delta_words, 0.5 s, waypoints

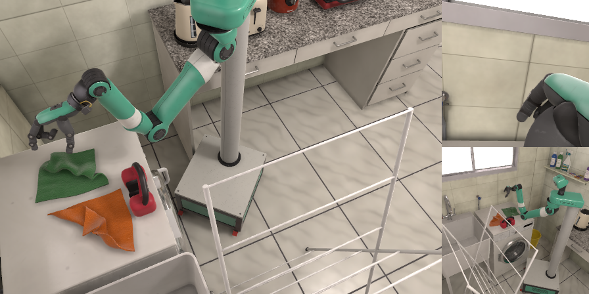R -550 947 638, -20 87 -46, -97 -25 -5, 56, tips 22 5 153, 22 110 155, 9 54 93. Camera 2288, 0 83 56, 100 0 0

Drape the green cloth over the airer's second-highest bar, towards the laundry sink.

R right 1 down 154 away 127 tipnear 12 cw 23 tipright 4t500500500i500500500m500500500
